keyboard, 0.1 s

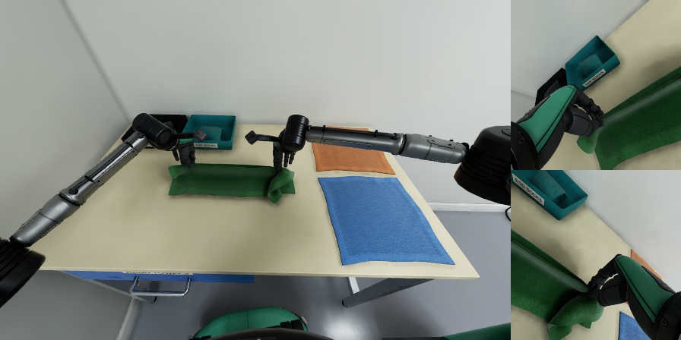R 82 450 442, 1 100 -6, 1 6 100, 0, tips 16 36 125, 22 50 126, 6 49 125, -12 47 122, -27 49 109. L -218 450 452, -1 100 -4, -1 -4 -100, 1, tips 15 -36 125, 22 -52 126, 5 -53 126, -13 -48 121, -28 -49 109. Base. Head -8 42. Camera 1329, 1 73 68, 100 -1 0

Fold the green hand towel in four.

R> f6 w7 L> f6 w6 x1
